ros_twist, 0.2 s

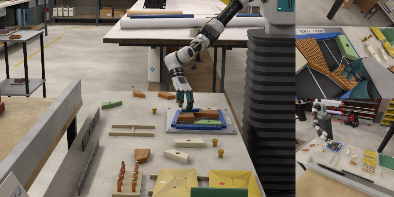R 466 -525 844, 2 -5 -100, 88 48 0, 59, tips 15 10 124, 24 84 126, 6 84 126, -9 40 66, -22 39 59. Base. Camera 2615 -598 1473, -96 -4 -27, -5 100 1

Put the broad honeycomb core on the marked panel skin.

twist: {linear: {x: -0.217, y: -0.055, z: -0.001}, angular: {x: 0.11, y: 0.08, z: 1.01}}
gripper: {position: 0.060}
thumb: {thumb_x: 0.000, thumb_y: 0.000, thumb_z: 0.000}
index: {index_x: 0.000, index_y: 0.000, index_z: 0.000}
middle: {middle_x: 0.000, middle_y: 0.000, middle_z: 0.000}
ring: {ring_x: 0.000, ring_y: 0.000, ring_z: 0.000}
little: {little_x: 0.000, little_y: 0.000, little_z: 0.000}
cmd_vel: {linear: {x: 0.000, y: 0.000}, angular: {z: 0.00}}
